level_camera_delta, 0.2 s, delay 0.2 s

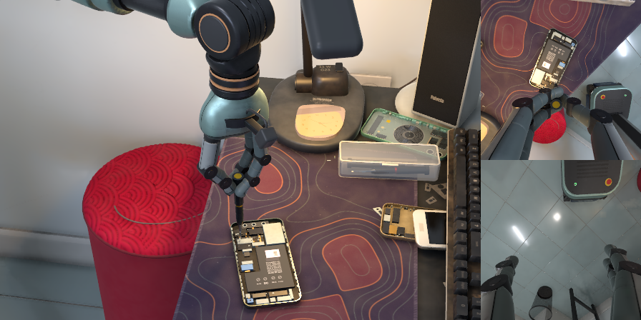R -697 761 355, 0 100 0, 81 0 58, 126, tips 0 -75 146, 12 74 147, -12 74 147. L -19 702 784, -3 100 -6, -87 -5 -49, 0, tips 0 5 145, 12 -5 147, -12 -4 146. Camera 826, -1 65 76, 100 1 0

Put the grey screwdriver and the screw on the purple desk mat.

R500500500500500500500 L500500506500603500500t500493497i500505498m500503499
